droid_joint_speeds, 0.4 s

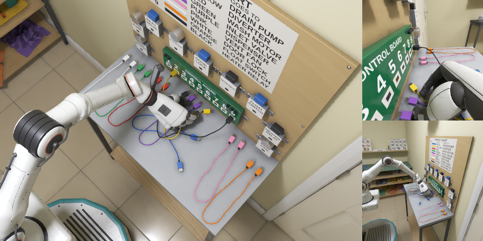R joints -9 48 85 127 -59 8, 820 -57 22, 62 -9 -78, -18 -98 -3, 16, tips 21 41 177, 22 93 178, 9 62 105, -14 57 94, -30 56 85. Torso joints 493. Base. Camera 362 -459 1368, 27 27 -92, 69 -72 -1

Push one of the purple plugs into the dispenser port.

[0.00, 0.04, -0.06, 0.02, -0.01, -0.02, 0.89, 0.000, 0.000, 0.000, 0.000, 0.000, 0.000, 0.000, 0.000, 0.000, 0.000, 0.000, 0.000, 0.000, 0.000, 0.000, 0.000, 0.000, 0.000, 0.000]
